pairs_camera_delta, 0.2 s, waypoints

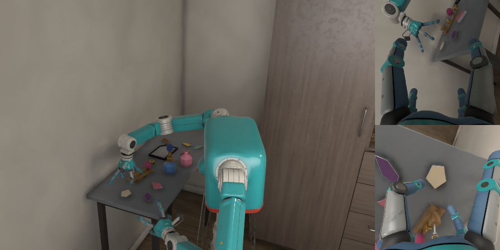R -312 279 1816, -9 91 41, -64 -36 68, 61, tips 0 -38 123, 96 0 109, 0 37 123, -96 0 109. L -146 407 1573, -50 -30 81, 83 8 54, 126, tips 0 73 123, 73 0 123, 0 -73 123, -73 0 123. Base. Camera 1098, 2 -91 -41

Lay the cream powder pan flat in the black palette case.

R: position x=+0 y=+22 z=+2 rotation rx=+0.5 ry=-0.9 rz=-2.9 grip=+1 thumb thumb_x=+0 thumb_y=+0 thumb_z=+0 index index_x=+1 index_y=+0 index_z=-1 middle middle_x=+0 middle_y=+1 middle_z=+0 ring ring_x=-1 ring_y=+0 ring_z=-1 | L: position x=+0 y=+0 z=+0 | base forward=+0 left=+0 turn_left=+0.0
